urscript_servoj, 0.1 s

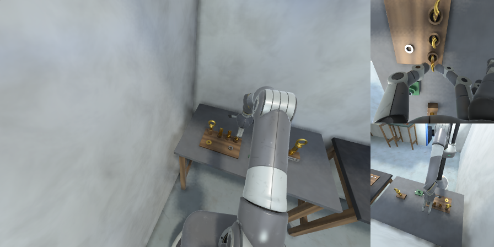R joints 9 56 -2 73 -14 59 -12, 722 -114 107, 0 0 -100, 97 -24 0, 13, tips 0 -19 176, 30 125 157, 0 17 178, -30 122 159. Torso joints 836. Base. Camera 19 167 906, 68 9 -73, 13 -99 0
servoj([0.1529, 0.9827, -0.0278, 1.2793, -0.2476, 1.0282, -0.2143])
rq_move(234)
set_thumb([0.000, -0.019, 0.176])
set_index([0.030, 0.125, 0.157])
set_middle([0.000, 0.017, 0.178])
set_ring([-0.030, 0.122, 0.159])
set_torso([0.836])
set_base([0.000, 0.000, 0.0000])

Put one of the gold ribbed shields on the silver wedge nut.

rq_move(249)
set_thumb([0.000, -0.014, 0.176])
set_index([0.030, 0.125, 0.156])
set_middle([0.000, 0.013, 0.178])
set_ring([-0.030, 0.126, 0.156])
set_base([0.000, 0.000, -0.0001])
